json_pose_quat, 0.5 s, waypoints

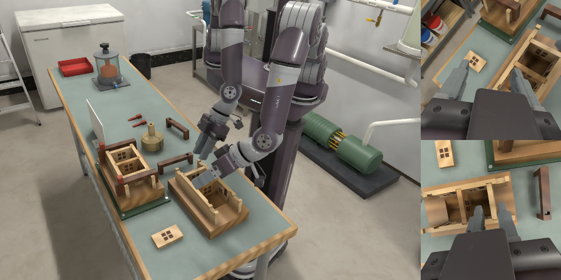R 406 53 155, 47 -10 -88, -21 -98 0, 26. L 505 166 183, 40 -57 -72, -92 -25 -31, 72. Base. Camera 982 615 782, -60 -55 -58, -69 72 3
{"right": {"position": [0.406, 0.053, 0.155], "rotation": [0.025, 0.963, -0.101, 0.247], "gripper": 0.026}, "left": {"position": [0.505, 0.166, 0.183], "rotation": [0.091, 0.702, -0.605, 0.365], "gripper": 0.072}, "base": [0.000, 0.000, 0.000]}

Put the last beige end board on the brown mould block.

{"left": {"position": [0.531, 0.160, 0.137], "rotation": [0.067, 0.876, -0.372, 0.297]}}
